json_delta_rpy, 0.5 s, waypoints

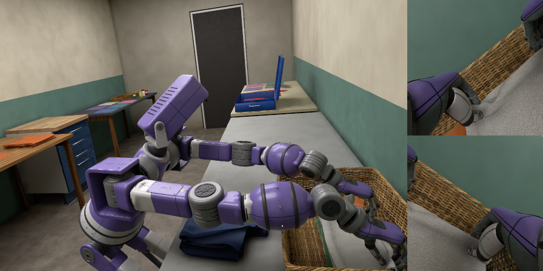R 834 -171 66, 21 4 -98, 97 12 21, 12, tips 15 34 124, 21 61 126, 4 61 125, -13 61 121. L 806 23 61, 22 3 -98, -97 -6 -22, 12, tips 15 -34 124, 21 -61 126, 4 -61 125, -12 -61 122. Base. Camera 673 -861 608, -37 89 -28, 93 35 -12

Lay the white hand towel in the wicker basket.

{"right": {"position": {"x": 5.5, "y": 0.7, "z": 0.3}, "rotation": {"roll": 0.3, "pitch": -1.4, "yaw": -0.9}, "grip": 0.29, "thumb": {"thumb_x": 0.0, "thumb_y": -8.5, "thumb_z": -0.1}, "index": {"index_x": -0.1, "index_y": 7.7, "index_z": 0.0}, "middle": {"middle_x": 0.0, "middle_y": 7.6, "middle_z": -0.1}, "ring": {"ring_x": 0.0, "ring_y": 7.4, "ring_z": 0.0}}, "left": {"position": {"x": 4.9, "y": 1.2, "z": 0.5}, "rotation": {"roll": 0.0, "pitch": -1.1, "yaw": 0.0}, "grip": 0.29, "thumb": {"thumb_x": -0.6, "thumb_y": 8.5, "thumb_z": 0.1}, "index": {"index_x": 0.1, "index_y": -7.7, "index_z": -0.8}, "middle": {"middle_x": -0.1, "middle_y": -7.6, "middle_z": -0.1}, "ring": {"ring_x": 0.0, "ring_y": -7.2, "ring_z": 0.0}}, "base": {"forward": 0.0, "left": 0.1, "turn_left": 0.0}}
